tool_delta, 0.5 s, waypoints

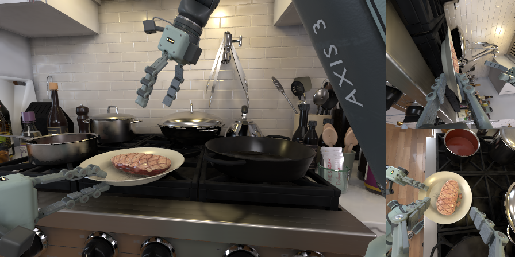R -89 -2 443, -44 88 17, 37 0 93, 98. L -197 159 357, 53 7 85, 1 -100 7, 24. Camera 227, 0 14 99, 100 0 0

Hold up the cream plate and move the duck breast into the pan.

R500500499500500500500 L498499500496500501477
